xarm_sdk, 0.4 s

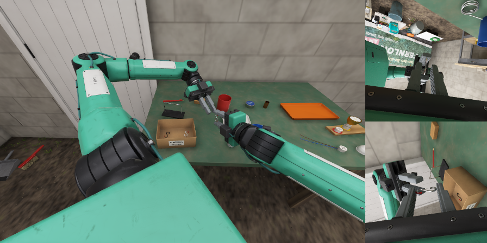R 426 355 187, 14 94 -30, -2 -30 -95, 39. L 429 401 193, -5 -89 -44, 100 -6 0, 17. Camera 98 74 548, 38 63 -68, 85 -52 0
right.set_servo_cartesian([426.2, 355.3, 187.4, -107.6, -1.4, -7.7])
right.set_gripper_position(299)
left.set_servo_cartesian([429.3, 400.8, 193.2, -179.7, 63.6, 87.1])
left.set_gripper_position(129)

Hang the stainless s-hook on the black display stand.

right.set_servo_cartesian([426.0, 355.3, 187.2, -107.6, -1.3, -7.7])
right.set_gripper_position(262)
left.set_servo_cartesian([429.1, 376.5, 182.3, -179.2, 64.0, 87.2])
